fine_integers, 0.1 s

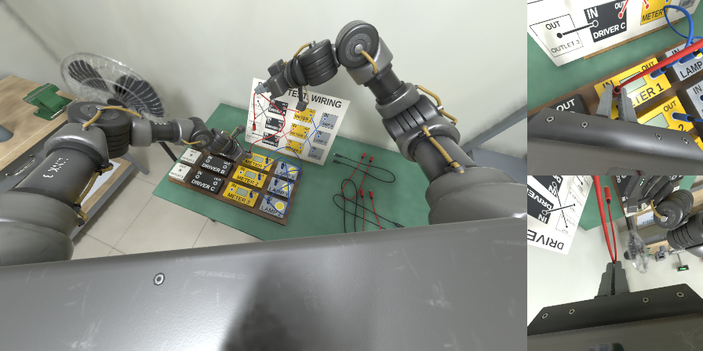R 635 -41 373, 48 64 -60, -80 60 0, 2. L 603 19 67, 25 -53 -81, -90 -43 0, 12. Base. Camera 120 -6 732, 48 -4 -87, -9 -100 0
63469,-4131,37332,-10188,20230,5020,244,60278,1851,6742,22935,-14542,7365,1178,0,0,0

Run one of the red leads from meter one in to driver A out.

63402,-4103,37348,-10189,20222,5014,0,60176,1880,6803,22940,-14549,7329,2678,19,-3,0
